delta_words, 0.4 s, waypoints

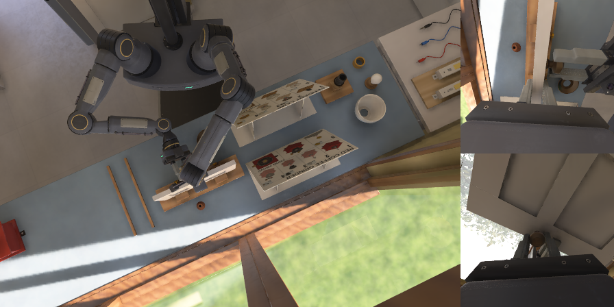R -190 1278 85, 41 0 -91, 77 54 35, 30. L -135 1278 74, -2 100 -1, -41 0 91, 19. Base. Camera 1520, 0 99 14, 100 0 0

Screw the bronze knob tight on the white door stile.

R right 0 tipaway 7 tipright 16 close 30 L right 0 tipaway 0 close 18 B500500500
